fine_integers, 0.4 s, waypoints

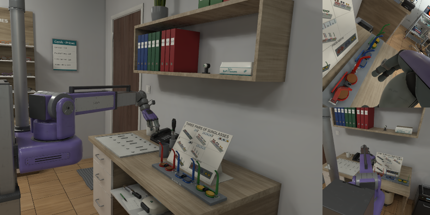R 671 196 244, 15 0 -99, -1 -100 0, 55, tips 15 12 122, 24 82 123, 7 82 123, -9 31 78, -18 32 70. Base. Camera -136 -1061 618, 55 82 -15, 83 -56 4
67063,19644,24365,-31282,182,-2425,5495,1512,1239,12228,2391,8235,12312,662,8232,12318,-905,3136,7828,-1795,3196,6969,0,0,0

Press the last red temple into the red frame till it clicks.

done
